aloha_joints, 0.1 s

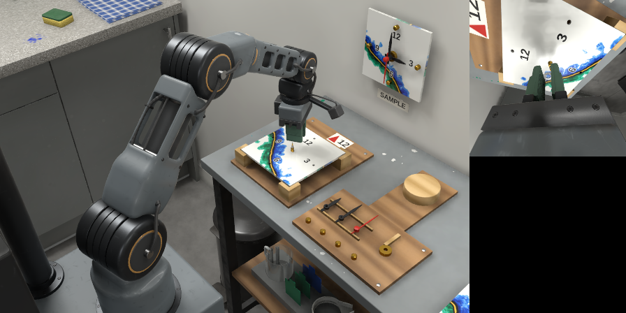R joints -12 40 81 0 58 74, 584 113 948, 1 0 -100, -88 -47 0, 14. Torso joints 503. Camera -171 -634 1747, 47 62 -63, 76 -64 -6
[-0.214, 0.706, 1.421, -0.006, 1.009, 1.294, 0.15, 0.503]

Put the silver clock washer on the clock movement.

[-0.214, 0.706, 1.428, -0.006, 1.003, 1.294, 0.00, 0.503]
